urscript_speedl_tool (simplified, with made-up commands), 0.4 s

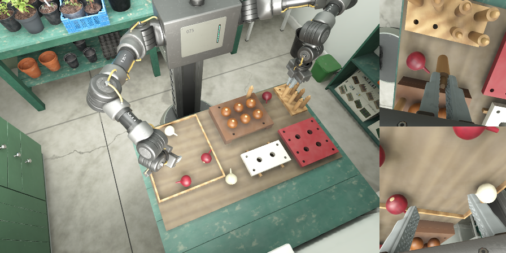R -81 935 372, 25 86 43, -86 0 51, 68. L 489 873 710, 0 100 1, 36 0 -93, 10. Base. Camera 1068, 0 88 48, 100 0 0

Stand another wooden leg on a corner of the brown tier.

right: speedl(in_tool([0.000, 0.000, 0.000, 0.00, 0.00, 0.00]), a=5)
right: rq_move(96)
left: speedl(in_tool([-0.211, 0.122, 0.002, 0.00, 0.00, 0.00]), a=5)
left: rq_move(254)
set_base([0.000, 0.000, 0.000])
